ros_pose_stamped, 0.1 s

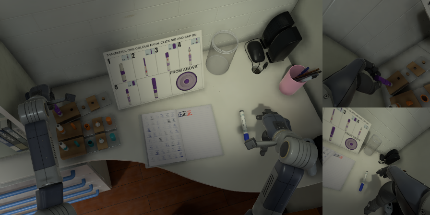R 457 -130 206, 0 0 -100, 100 0 0, 96, tips 15 -12 123, 21 106 124, 4 106 125, -13 107 122, -28 104 102. L 542 579 141, 2 2 -100, -90 -43 -3, 9, tips 16 -35 124, 24 -61 125, 6 -58 124, -10 -43 57, -21 -41 52. Base. Camera 137 178 1132, 39 1 -92, 7 -100 1
right_pose: {position: {x: 0.4571, y: -0.1301, z: 0.2062}, orientation: {x: -0.707, y: -0.707, z: 0.001, w: 0.000}}
right_gripper: {position: 0.0960}
right_thumb: {thumb_x: 0.0149, thumb_y: -0.0120, thumb_z: 0.1231}
right_index: {index_x: 0.0211, index_y: 0.1056, index_z: 0.1242}
right_middle: {middle_x: 0.0039, middle_y: 0.1063, middle_z: 0.1253}
right_ring: {ring_x: -0.0126, ring_y: 0.1067, ring_z: 0.1216}
right_little: {little_x: -0.0282, little_y: 0.1043, little_z: 0.1022}
left_pose: {position: {x: 0.5421, y: 0.5795, z: 0.1413}, orientation: {x: -0.847, y: 0.532, z: -0.004, w: 0.016}}
left_gripper: {position: 0.0093}
left_thumb: {thumb_x: 0.0158, thumb_y: -0.0349, thumb_z: 0.1239}
left_index: {index_x: 0.0245, index_y: -0.0607, index_z: 0.1255}
left_middle: {middle_x: 0.0056, middle_y: -0.0577, middle_z: 0.1245}
left_ring: {ring_x: -0.0104, ring_y: -0.0427, ring_z: 0.0574}
left_little: {little_x: -0.0214, little_y: -0.0409, little_z: 0.0523}
base: {forward: 0.0000, left: 0.0000, turn_left: 0.000}

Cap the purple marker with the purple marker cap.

right_pose: {position: {x: 0.4575, y: -0.1296, z: 0.2060}, orientation: {x: -0.707, y: -0.707, z: 0.001, w: 0.000}}
left_pose: {position: {x: 0.5414, y: 0.5794, z: 0.1354}, orientation: {x: -0.847, y: 0.532, z: -0.002, w: 0.013}}
left_gripper: {position: 0.0000}
left_thumb: {thumb_x: 0.0188, thumb_y: -0.0589, thumb_z: 0.1145}
left_index: {index_x: 0.0211, index_y: -0.0465, index_z: 0.1203}
left_middle: {middle_x: 0.0054, middle_y: -0.0475, middle_z: 0.1198}
left_ring: {ring_x: -0.0104, ring_y: -0.0427, ring_z: 0.0564}
left_little: {little_x: -0.0214, little_y: -0.0419, little_z: 0.0513}
